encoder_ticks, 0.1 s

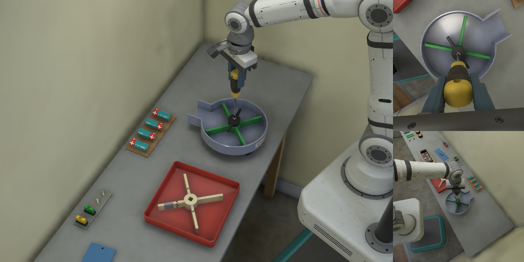R joints -15 10 110 0 59 -66, 492 118 264, 0 0 -100, 99 -14 0, 31. Torso joints 487. Base. Camera -209 954 1268, 48 -46 -75, -69 -72 0
1873,2167,3303,2044,2720,1296,31,487,0,0,2048

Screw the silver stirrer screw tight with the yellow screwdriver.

1876,2171,3300,2049,2719,1660,1,487,0,0,2048
